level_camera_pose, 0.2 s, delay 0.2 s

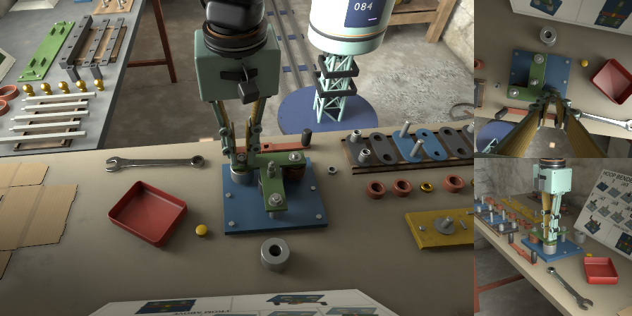R -13 467 419, 0 100 0, -100 0 -8, 18. Camera 562, -4 76 65, 100 5 0
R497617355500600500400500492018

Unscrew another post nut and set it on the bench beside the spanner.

R496617355500600500427500432000
